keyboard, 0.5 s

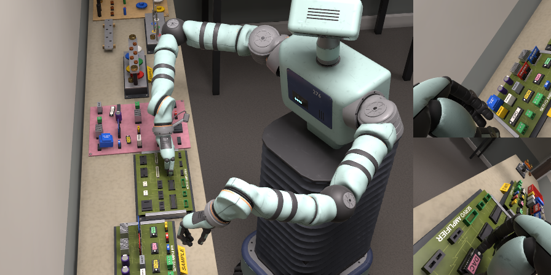R -115 1328 1324, -1 100 -1, 12 -1 -99, 20, tips 13 17 104, 13 61 105, 5 38 53. L -25 1135 893, 0 100 0, 99 0 -14, 10, tips 13 -28 105, 18 -51 105, 4 -51 106. Base. Camera 2160, 0 67 74, 100 0 0

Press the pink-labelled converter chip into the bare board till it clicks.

R> r13 z2 index 0 1 0 middle 0 0 4 L> x1
